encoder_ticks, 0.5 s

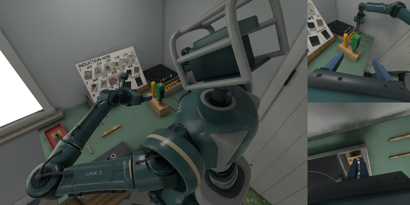R joints 89 72 -100 69 94 -79 97, 461 -551 823, 1 0 -100, -98 17 -1, 8. L joints 84 49 -75 125 106 -42 -15, 376 -7 1025, 8 -86 -50, -100 -9 0, 86. Torso joints 314. Base. Camera -58 385 1488, 50 -55 -67, -76 -65 -3
3062,2864,908,2835,3117,1147,3153,8,3004,2611,1195,3468,3251,1571,1882,86,314,0,0,2048

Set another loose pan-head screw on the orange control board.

3041,2861,906,2830,3120,1170,3150,0,3004,2611,1195,3468,3251,1571,1882,86,314,0,0,2048
